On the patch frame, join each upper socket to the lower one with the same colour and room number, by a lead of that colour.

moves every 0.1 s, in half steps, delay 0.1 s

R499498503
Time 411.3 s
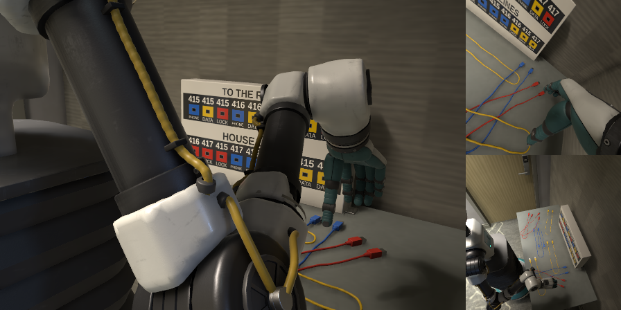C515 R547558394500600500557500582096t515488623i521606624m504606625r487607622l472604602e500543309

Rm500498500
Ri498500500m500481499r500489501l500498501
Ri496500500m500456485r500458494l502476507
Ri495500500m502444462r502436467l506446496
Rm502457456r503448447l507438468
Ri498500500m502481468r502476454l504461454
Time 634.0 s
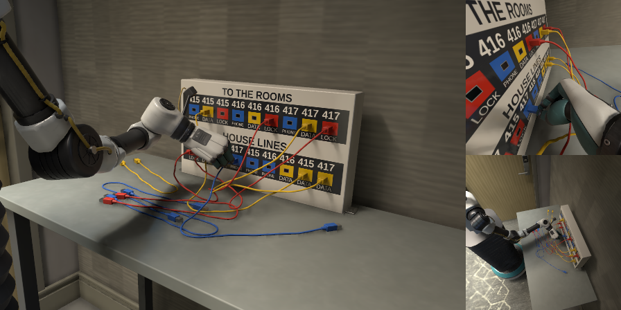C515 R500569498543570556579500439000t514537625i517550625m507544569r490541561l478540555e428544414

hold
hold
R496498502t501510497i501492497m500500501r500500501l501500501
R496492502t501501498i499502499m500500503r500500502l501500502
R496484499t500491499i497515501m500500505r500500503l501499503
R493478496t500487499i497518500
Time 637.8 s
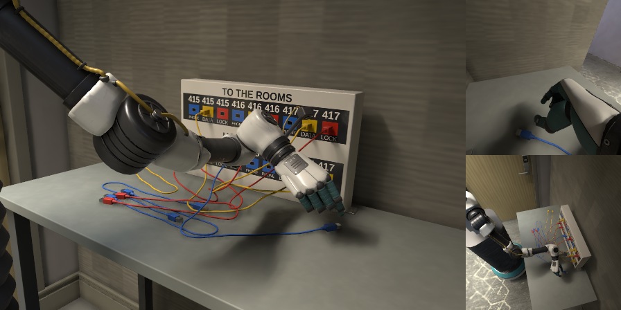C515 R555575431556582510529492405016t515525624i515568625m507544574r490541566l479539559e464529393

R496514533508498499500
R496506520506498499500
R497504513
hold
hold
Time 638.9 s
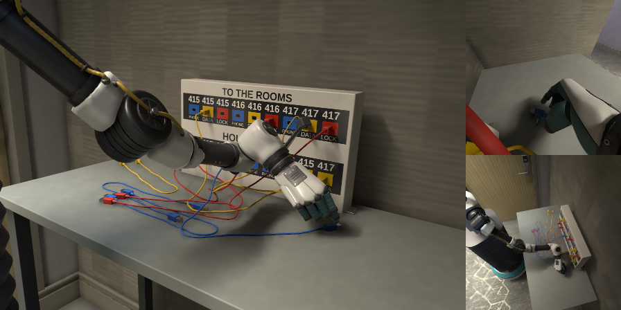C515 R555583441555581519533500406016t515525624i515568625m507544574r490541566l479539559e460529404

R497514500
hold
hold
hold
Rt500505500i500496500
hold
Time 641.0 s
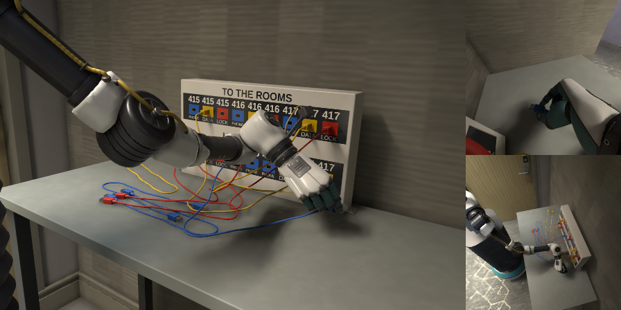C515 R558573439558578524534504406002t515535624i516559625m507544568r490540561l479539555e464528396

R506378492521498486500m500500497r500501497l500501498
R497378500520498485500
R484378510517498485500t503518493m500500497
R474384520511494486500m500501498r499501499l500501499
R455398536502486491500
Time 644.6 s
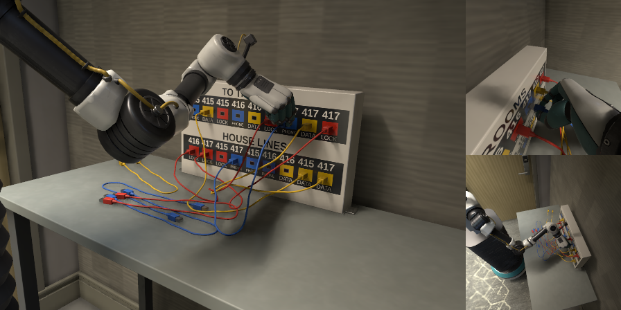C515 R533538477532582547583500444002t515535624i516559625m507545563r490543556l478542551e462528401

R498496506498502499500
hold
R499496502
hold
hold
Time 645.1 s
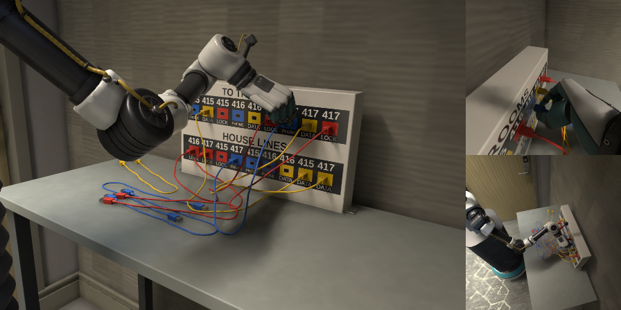C515 R533538478533582546582499443002t515535624i516560625m507545563r490543556l478542551e461528403

R497496500
R497496503500504497500
R501496508500506497500
R500498513498506499500
R501496514
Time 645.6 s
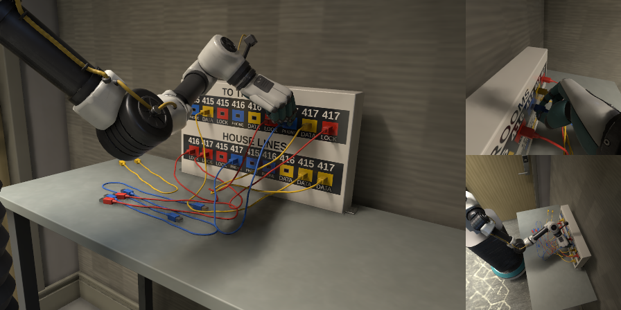C515 R533538479535582546581498441002t515535623i516560625m507545563r490543556l478542551e460528405

R501496511
Rt503516494
hold
hold
R501498506t502508498i502490497
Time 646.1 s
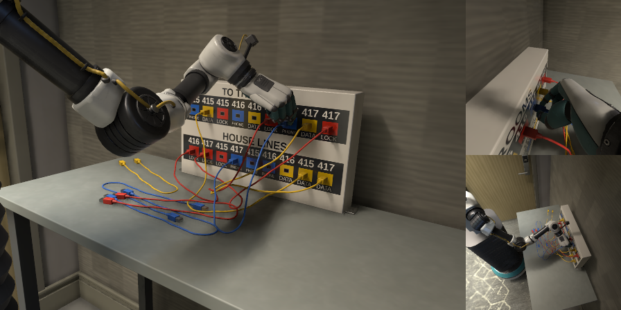C515 R534538480536582544580498440002t514536623i516560625m507545563r490543556l478542551e459528408

R497498503t500501500i500500501
R494498495t500498500i500502500
R490498487t500497500i500503500
R486500479
R486498476
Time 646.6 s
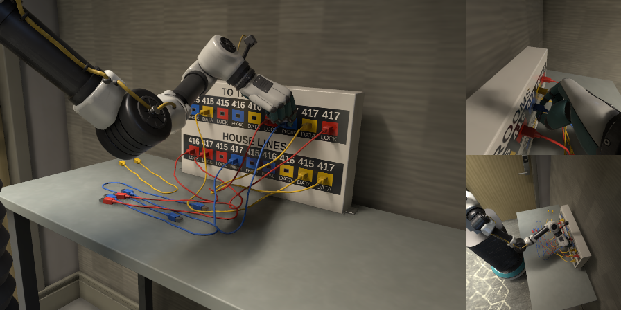C515 R533538479536582545580498440006t514533624i516563626m507545563r490543556l478542551e460529406

R490496481t501498500m500499503r500499502l500499502
R495494491r500499504l500499503
Rt501497501m499499507r500497505l501498506
Rm499500505r500499506l501499504
Rm500500503
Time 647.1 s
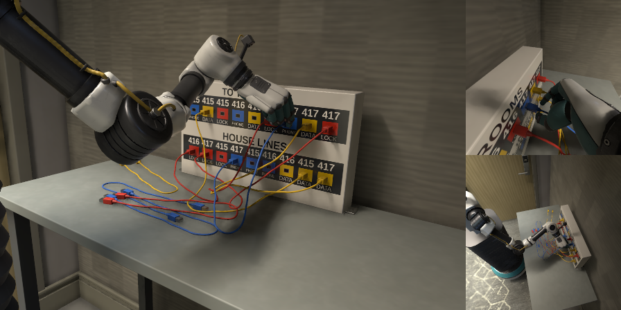C515 R532538476536582545580498440009t515530624i516564626m506544568r490540560l478540555e461529402

Rm500500502r500500504l500500502
Rm500500502r500500502
Rt500506500i500494500m500500505r500500502l500499503
Rm500500504
Rt500506500i500494500r500500501
Rt500505500i501494500
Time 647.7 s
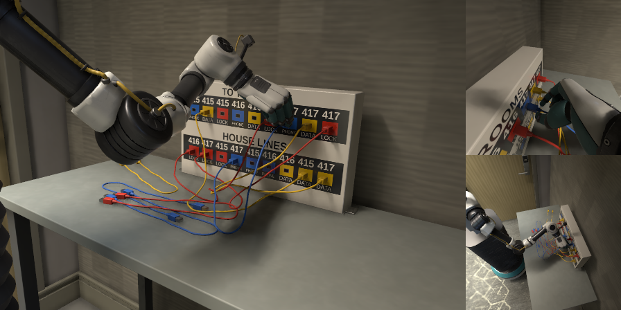C515 R532538476536582545580498440004t515533625i516560626m506544574r490540565l478539559e461529402

Rt500505500i501494500
Rt500505500i501494500
Rt501504498i501495498
Rt501510496i502489495m500500497r500500498l501500498
Rt502515494i503485493r500500497
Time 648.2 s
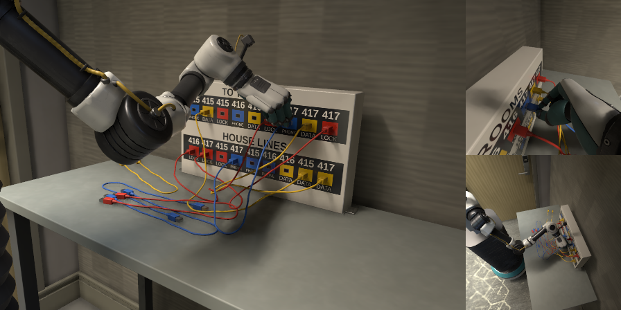C515 R532538476536582545580498440000t515537625i516555627m506544574r490540566l478539559e461529402

Rt501512497i502490496m500500497l501501497
R497496503t501510497i501491497m500500497r500500497
R499496507t500509498m500500497r500500497l500500498
R501498514m500500497l500500498
R502498517m500500497r500501498
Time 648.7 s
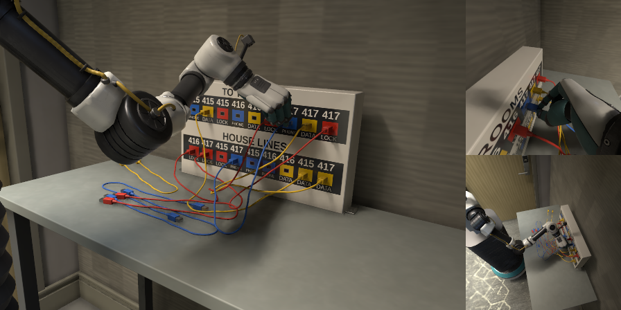C515 R532538476536582545580498440000t514538624i516555626m506544570r490540562l479540556e461529402

R504498521m500500499l500501499
R504498524r500501500
R504500527m500500501l500500501
R503500528r500500501
R504502529501498498500m500500501
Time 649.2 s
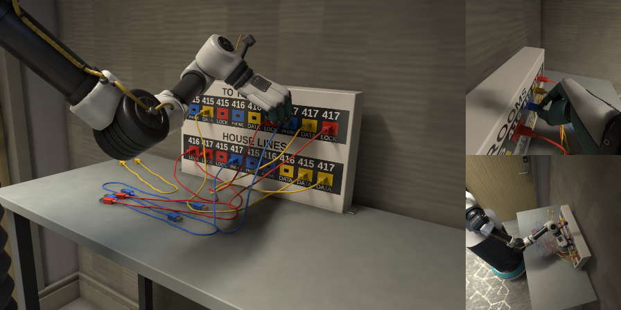C515 R532538477536582544579497439000t513540624i516557627m506544568r490541560l478540555e459529406

hold
hold
R506502518
R505502509
R503502503
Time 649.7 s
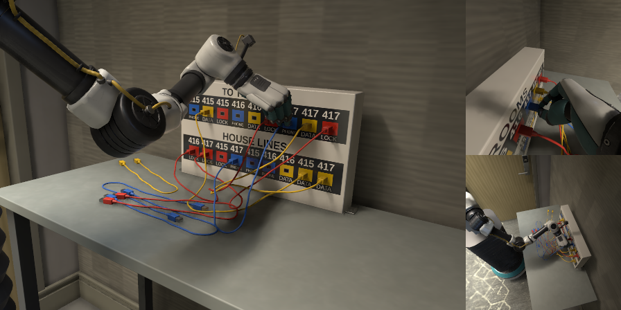C515 R532538478537583543579497439000t513541624i516558627m506544569r490541561l478540555e458529408

R501500498
R500500497
R497500497
hold
hold
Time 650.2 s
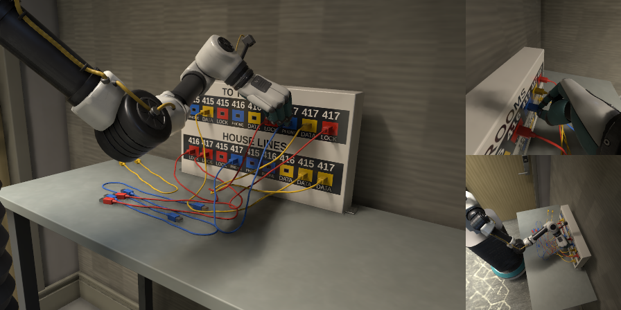C515 R532538477536582544580497440000t514539625i516555626m506544569r490541561l478540555e461529404

hold
R497494500t501506498i501491497m500500501r500500501
R497490500t501499499i500500499m500500503r500500502l500500502
R494482498t500490500i499509500m500500505l501499503
R493474496t501488500i499513499r500500502
R494476495t500488500r500500502l501499502
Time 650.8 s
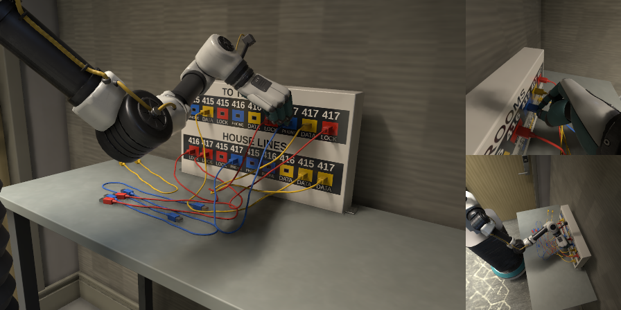C515 R532537477536582544580497440000t515537624i516556626m506544572r490541563l478540557e461529403

R495482496t500494500r500500502l500500502
hold
Rr500499501
Rr500499501
hold
hold
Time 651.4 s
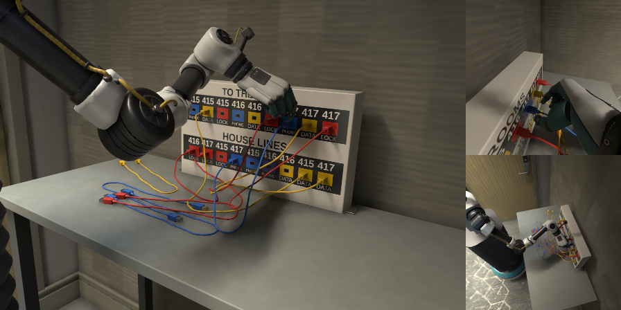C515 R532534476536582544580497440015t515526624i515568625m507544574r490540566l479539560e462528403

R480480484499496502500
R463464470495490506500
R443456469490478512500
R428462478484466520500
R417474484478458524500
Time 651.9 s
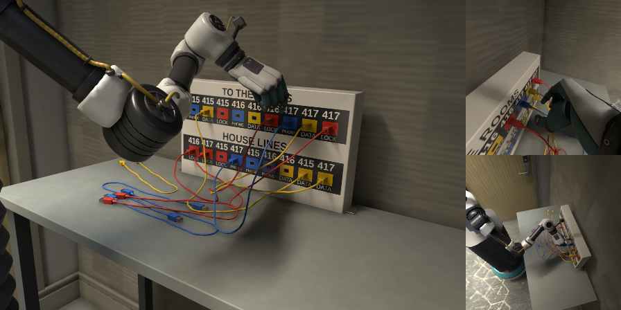C515 R523528471527586544586500448015t515526624i515568625m507544574r490540566l479539560e466526397

R415484490475456524500
R414498497475454524500
R417510504477452525500
R418522508478450524500
R422528511482450522500
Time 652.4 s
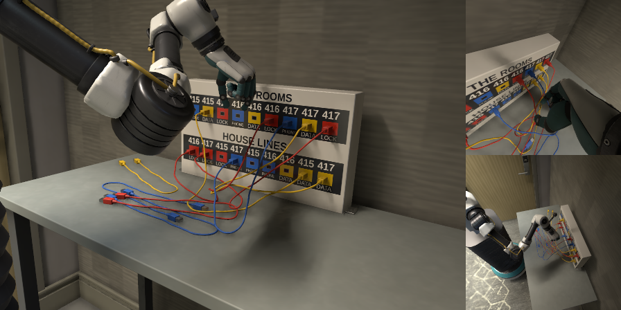C515 R501528469493595529598512484015t515526624i515568625m507544574r490540566l479539560e471521390

R423538515485450521500
R422544519489448520500
R421550521493448518500
R420554520499448517500
R421558518506448515500
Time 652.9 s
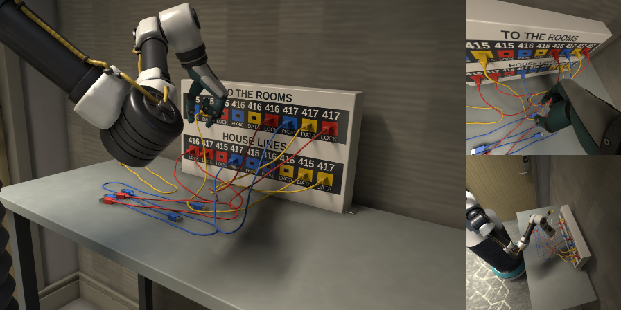C515 R481539473468594510592528526015t515526624i515568625m507544574r490540566l479539560e467526391

R421560515511446514500
R420562512517448514500
R420562510521452515500
R420564507526454516500
R422562504530456517500
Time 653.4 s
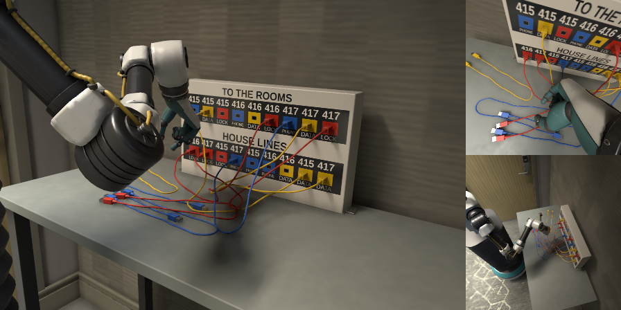C515 R460555476453588504567532567015t515526624i515568625m507544574r490540566l479539560e461533382

R425562501535458518500
R428562500536460519500
R430562500536464519500
R438560504537470518500
R448552504533478517500
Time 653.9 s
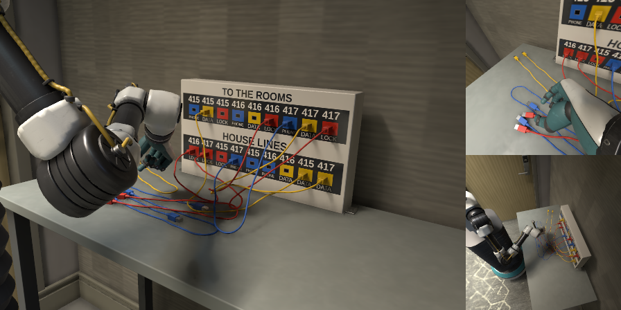C515 R442571476438578509534516593015t515526624i515568625m507544574r490540566l479539560e454538369

R461542504525484513500
R473530504518490510500
R483520505513494506500
R490508502
hold
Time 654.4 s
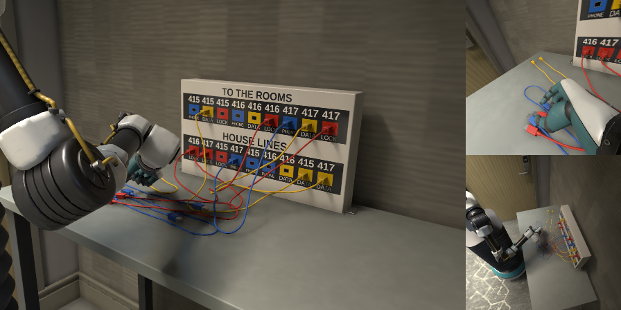C515 R434580477430570516522500598015t515526624i515568625m507544574r490540566l479539560e448541367

R497498500500500500500
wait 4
R499498502
R500500503
hold
hold
hold
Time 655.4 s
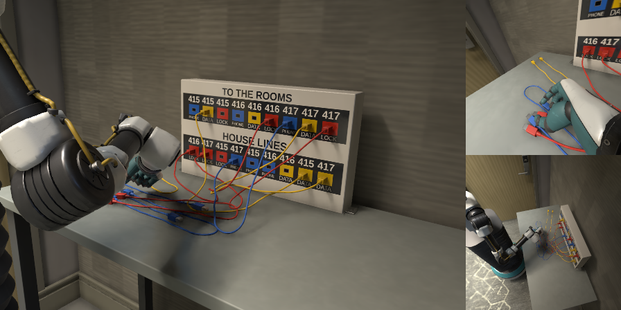C515 R434580478430570516522500598015t515526624i515568625m507544574r490540566l479539560e447542367

R481504505500498503500
R464510509501496506500
R456514513501494506500
R456512513502494504500
R456512513501494506500
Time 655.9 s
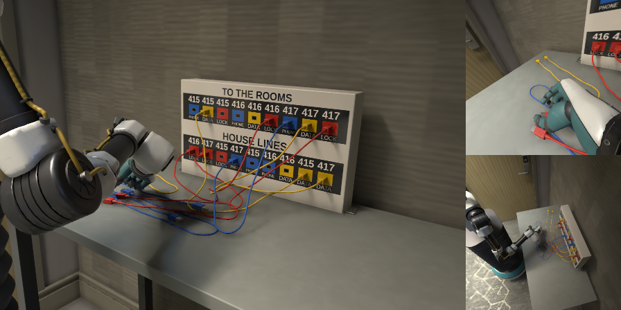C515 R427583479427567514519500598015t515526624i515568625m507544574r490540566l479539560e442545369

R460514511501496506500
R477516507
R490518502
R496520499
R496520499
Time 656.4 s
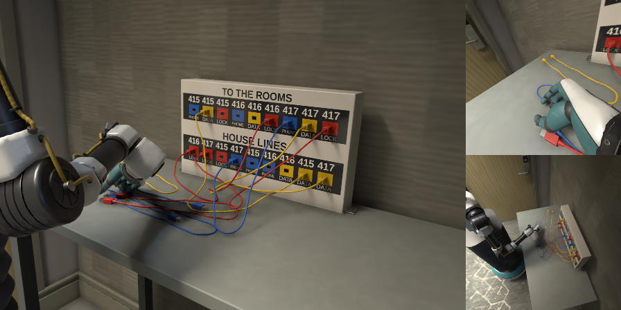C515 R421585481426566514517498599015t515526624i515568625m507544574r490540566l480539559e435548373

R501518508496498505500
R508516519
R513516526
R515512523r500501501l499500501
R516510505
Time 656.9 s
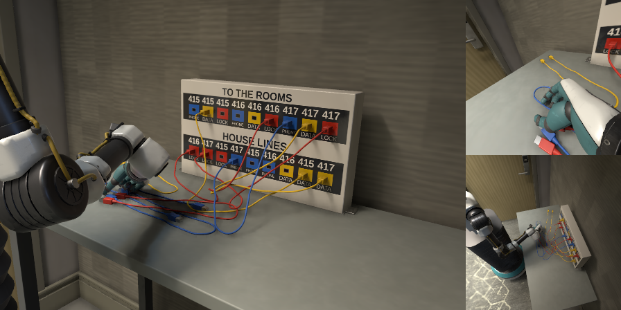C515 R423586485426566513516498599015t515526624i515568625m507544574r490539565l479539560e435549377

R516508490
R511508473
R506508464
R505508463
R508506468
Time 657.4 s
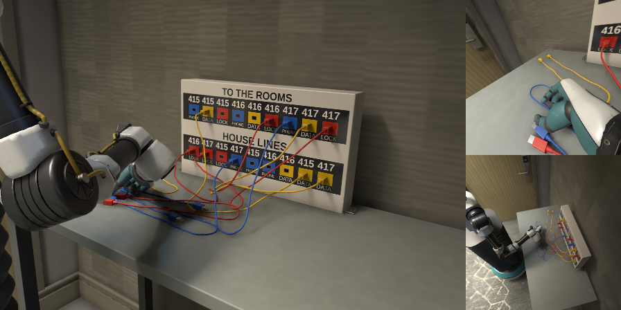C515 R427587482426566512516499599015t515526624i515569625m507544574r490540566l478539560e439547375

R520502478l501500499
R531502487i499498500
R538502492i499498500
R533502494t499499500i499498500
R521502496
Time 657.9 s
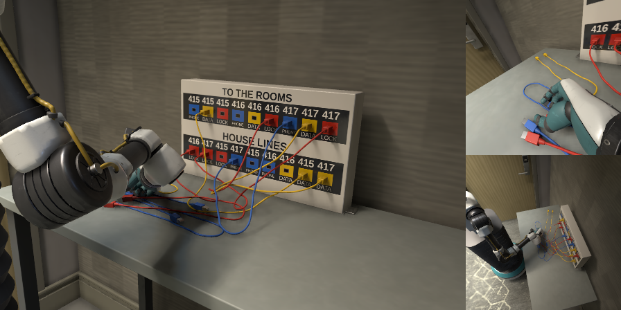C515 R433587478425565512516500599015t515526624i516568625m507544574r490540566l479539559e446543371

hold
R500502500
Ri498500500
hold
hold
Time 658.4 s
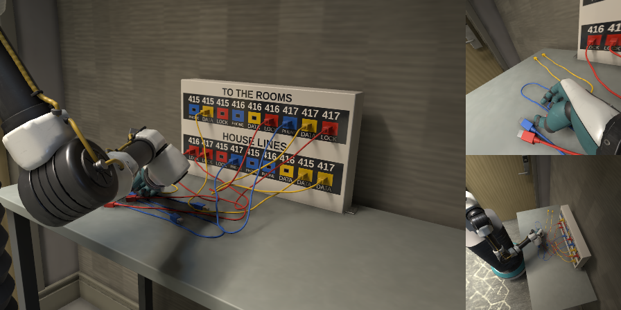C515 R434587477425565512516500599015t515525624i515567625m507544574r490540566l479539559e448542371

R500474497
R497448495500500497500t499501500i499501500r499500501
R495438493501500493500t500501500
R492454494500500490500i500501500
R496484499499500492500r501500500
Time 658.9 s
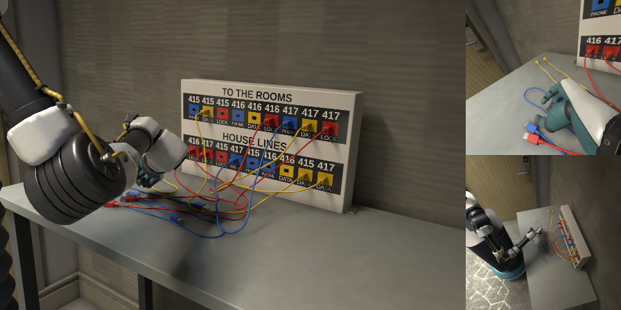C515 R434579476427567513516499599015t515526624i515568626m507544574r489540567l479539559e451540368

R500512503497500497500
R502518504
hold
hold
hold
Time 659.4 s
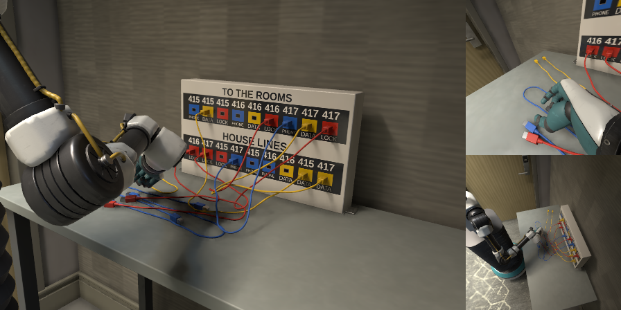C515 R434580477428569512516500599015t515526624i515568626m507544574r491540567l479539559e450540368

R499478494501492496500
R501462486502484494500
R511464480502474494500
R521484481501472498500
R529506493500478500500
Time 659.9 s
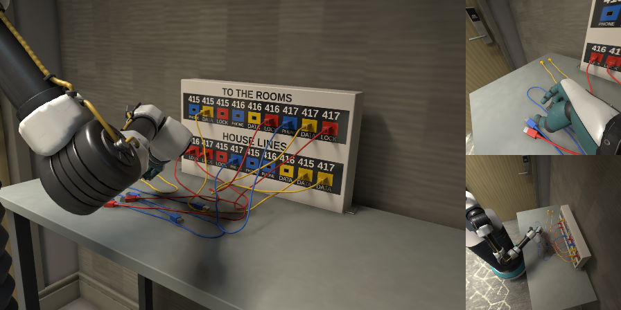C515 R436575473430571504503498600015t515526624i515568626m507544574r491540567l479539559e456536367

R529522506497486503500
R522526511496492505500
R512520510
R506510505
R502502501
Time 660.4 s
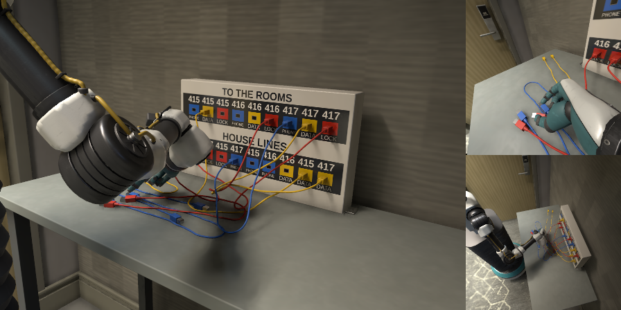C515 R442580474428569496494500600015t515526624i515568626m507544574r491540567l479539559e459535375

hold
hold
hold
R488502498500486497500
R480508499501472496500
R474510500501464493500
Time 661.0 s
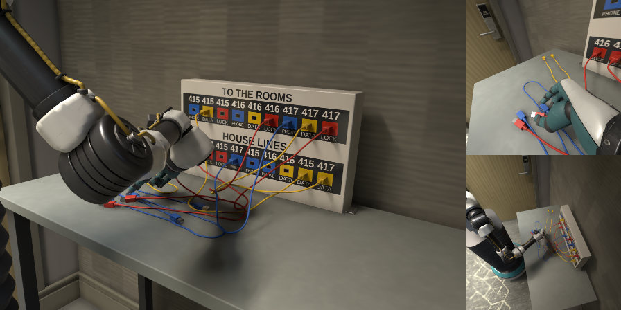C515 R442581473429570494491500600015t515526624i515568626m507544574r491540567l479539559e458535376

R476510498502462491500
R477510497502462491500
R478512495501464493500
R484514497501478496500
R493518499
